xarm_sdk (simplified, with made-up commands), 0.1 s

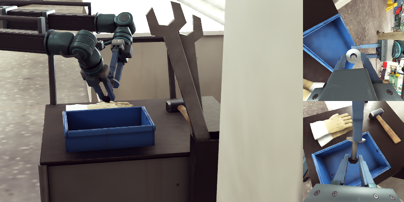R 798 200 835, -15 57 -80, 96 27 1, 27. L 784 253 876, 33 -70 -63, 18 -61 77, 43. Camera 1802 -967 1314, -55 78 -31, 82 58 0
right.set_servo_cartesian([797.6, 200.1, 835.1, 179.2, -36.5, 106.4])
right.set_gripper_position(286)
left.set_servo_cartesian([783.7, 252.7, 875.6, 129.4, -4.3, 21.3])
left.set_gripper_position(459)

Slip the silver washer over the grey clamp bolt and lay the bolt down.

right.set_servo_cartesian([797.6, 200.1, 835.7, 179.2, -36.5, 106.4])
right.set_gripper_position(1)
left.set_servo_cartesian([786.6, 241.4, 865.9, 132.8, -4.6, 21.1])
left.set_gripper_position(353)
